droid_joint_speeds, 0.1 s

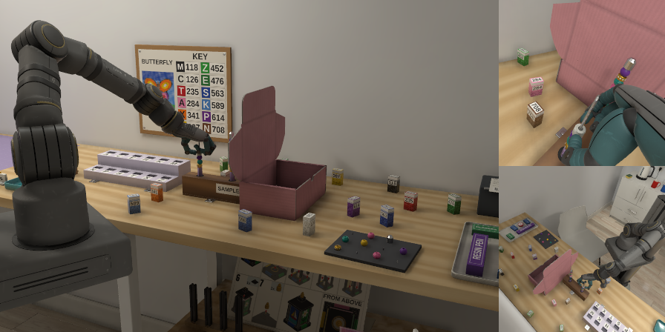R joints -81 43 -54 101 -9 27 106, 519 252 113, 30 29 -91, 69 -73 0, 10, tips 14 24 90, 15 55 91, 5 37 62. Torso joints 502. Base. Camera -170 -1005 498, 54 80 -28, 83 -56 -1

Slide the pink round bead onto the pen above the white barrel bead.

[-0.41, -0.36, -0.36, 0.44, -0.17, 0.01, 0.04, 0.83, 0.000, -0.016, 0.000, 0.001, 0.015, 0.001, 0.000, 0.000, 0.000, 0.000, 0.000, 0.000, 0.00]
